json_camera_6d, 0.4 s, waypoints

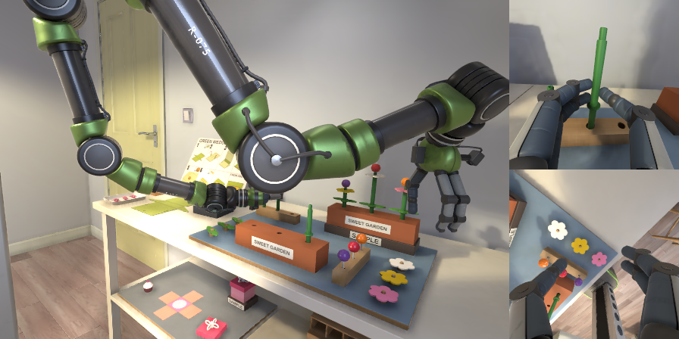R 340 88 558, -3 99 16, 9 16 -98, 79, tips 0 -49 146, 12 47 147, -12 47 147. L 80 78 1021, 69 -10 72, 72 13 -68, 8, tips 0 15 145, 12 -11 146, -12 -11 147. Camera 1114, 3 -99 -16
{"right": {"position": [0.340, 0.088, 0.558], "rotation": [0.996, 0.012, 0.092, 0.089, 0.160, -0.983], "gripper": 0.079, "thumb": [0.000, -0.049, 0.146], "index": [0.012, 0.047, 0.147], "middle": [-0.012, 0.047, 0.147]}, "left": {"position": [0.080, 0.078, 1.021], "rotation": [0.027, -0.986, -0.163, 0.723, 0.132, -0.678], "gripper": 0.008, "thumb": [0.000, 0.015, 0.145], "index": [0.012, -0.011, 0.146], "middle": [-0.012, -0.011, 0.147]}}

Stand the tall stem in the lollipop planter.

{"right": {"position": [0.340, 0.088, 0.558], "rotation": [0.996, 0.012, 0.092, 0.089, 0.160, -0.983], "gripper": 0.080, "thumb": [0.000, -0.049, 0.146], "index": [0.012, 0.048, 0.147], "middle": [-0.012, 0.048, 0.147]}, "left": {"position": [0.080, 0.039, 0.990], "rotation": [0.029, -0.986, -0.163, 0.692, 0.137, -0.709], "gripper": 0.000, "thumb": [0.000, 0.011, 0.144], "index": [0.012, -0.007, 0.145], "middle": [-0.012, -0.007, 0.145]}}
